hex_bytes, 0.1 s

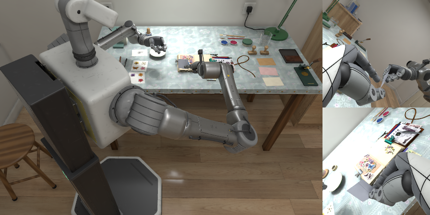R 137 784 993, -72 48 50, 68 36 64, 0, tips 18 47 134, 18 58 135, 7 48 69, -11 45 60. L -2 756 1104, 34 13 -93, -94 11 -33, 6, tips 16 -35 135, 17 -67 135, 7 -47 80, -11 -44 71. Camera 1666, 0 75 67, 100 0 0

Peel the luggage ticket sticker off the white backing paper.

8537E881E7F77646EDFFF800800800800800800800800800800800800800800800800800800F04800800800800800800800800800800800800
